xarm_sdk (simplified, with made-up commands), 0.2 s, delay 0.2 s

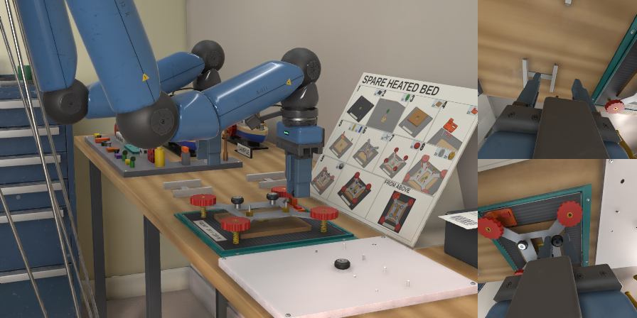R 503 -110 74, 0 0 -100, 0 -100 0, 23. L 447 226 75, 0 1 -100, -1 -100 -1, 64. Base. Camera -97 -1289 405, 37 91 -20, 93 -38 0
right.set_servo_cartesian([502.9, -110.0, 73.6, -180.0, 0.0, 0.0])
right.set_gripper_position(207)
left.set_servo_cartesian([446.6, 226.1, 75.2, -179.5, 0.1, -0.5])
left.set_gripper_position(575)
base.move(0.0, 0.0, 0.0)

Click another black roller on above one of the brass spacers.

right.set_servo_cartesian([498.4, -85.0, 73.8, -179.7, 0.0, 0.0])
right.set_gripper_position(0)
left.set_servo_cartesian([446.5, 225.9, 75.3, -179.6, 0.1, -0.5])
